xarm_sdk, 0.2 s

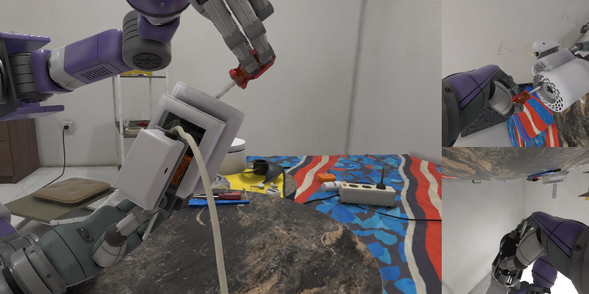R 702 108 241, 55 46 70, -41 88 -26, 75, tips 24 4 124, 21 95 125, 4 94 125, -13 92 122. L 766 178 394, 31 53 -79, -72 68 17, 20, tips 16 -29 124, 24 -64 125, 7 -64 124, -10 -43 55. Camera 960 -124 375, -60 77 -23, 79 62 2
right.set_servo_cartesian([701.9, 107.9, 240.6, -20.5, 42.1, 10.8])
right.set_gripper_position(667)
right.move_thumb(24.1, 4.1, 124.3)
right.move_index(20.9, 94.9, 125.5)
right.move_middle(4.0, 94.0, 124.8)
right.move_ring(-13.0, 92.5, 121.8)
left.set_servo_cartesian([766.0, 177.7, 394.3, 167.8, 35.9, -140.4])
left.set_gripper_position(173)
left.move_thumb(16.1, -29.1, 124.0)
left.move_index(23.6, -63.8, 125.1)
left.move_middle(6.8, -63.5, 124.4)
left.move_ring(-10.1, -43.1, 55.3)

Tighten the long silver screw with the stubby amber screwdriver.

right.set_servo_cartesian([701.9, 108.4, 242.9, -20.4, 41.9, 10.9])
right.set_gripper_position(537)
right.move_thumb(20.2, 64.1, 105.3)
right.move_index(20.4, 57.8, 122.6)
right.move_middle(4.4, 75.1, 122.3)
right.move_ring(-11.8, 83.7, 121.8)
left.set_servo_cartesian([765.5, 177.6, 395.7, 167.6, 35.9, -140.5])
left.set_gripper_position(42)
left.move_thumb(17.4, -44.2, 119.9)
left.move_index(22.4, -54.5, 122.3)
left.move_middle(6.5, -57.5, 121.7)
left.move_ring(-10.1, -43.1, 55.2)
